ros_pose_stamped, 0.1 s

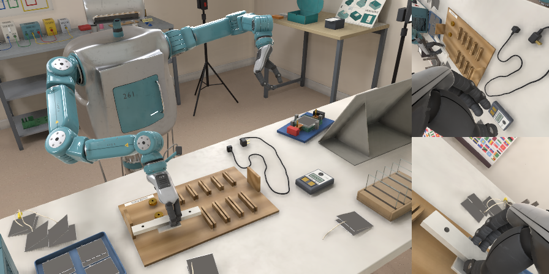R 619 -216 72, -1 0 -100, 95 -32 -1, 20, tips 16 30 124, 24 65 125, 7 65 125. L 496 368 271, 61 29 -73, 0 93 36, 22, tips 15 -28 124, 24 -65 125, 7 -66 125. Base. Camera 1311 -622 785, -68 54 -50, 65 76 -6
right_pose: {position: {x: 0.6186, y: -0.2164, z: 0.0720}, orientation: {x: -0.813, y: -0.582, z: 0.002, w: 0.002}}
right_gripper: {position: 0.0200}
right_thumb: {thumb_x: 0.0156, thumb_y: 0.0298, thumb_z: 0.1239}
right_index: {index_x: 0.0237, index_y: 0.0647, index_z: 0.1252}
right_middle: {middle_x: 0.0073, middle_y: 0.0649, middle_z: 0.1249}
left_pose: {position: {x: 0.4961, y: 0.3685, z: 0.2710}, orientation: {x: 0.060, y: 0.929, z: 0.175, w: 0.319}}
left_gripper: {position: 0.0220}
left_thumb: {thumb_x: 0.0152, thumb_y: -0.0285, thumb_z: 0.1243}
left_index: {index_x: 0.0239, index_y: -0.0655, index_z: 0.1254}
left_middle: {middle_x: 0.0068, middle_y: -0.0655, middle_z: 0.1252}
base: {forward: 0.0000, left: 0.0000, turn_left: 0.000}

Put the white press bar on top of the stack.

right_pose: {position: {x: 0.6003, y: -0.2137, z: 0.1060}, orientation: {x: -0.810, y: -0.586, z: 0.002, w: 0.002}}
right_gripper: {position: 0.0050}
right_thumb: {thumb_x: 0.0185, thumb_y: 0.0566, thumb_z: 0.1132}
right_index: {index_x: 0.0215, index_y: 0.0500, index_z: 0.1203}
right_middle: {middle_x: 0.0061, middle_y: 0.0511, middle_z: 0.1191}
left_pose: {position: {x: 0.4959, y: 0.3684, z: 0.2713}, orientation: {x: 0.060, y: 0.929, z: 0.175, w: 0.319}}
left_gripper: {position: 0.0218}
left_thumb: {thumb_x: 0.0154, thumb_y: -0.0288, thumb_z: 0.1244}
left_index: {index_x: 0.0236, index_y: -0.0649, index_z: 0.1254}
left_middle: {middle_x: 0.0068, middle_y: -0.0650, middle_z: 0.1251}
base: {forward: 0.0001, left: 0.0001, turn_left: 0.000}
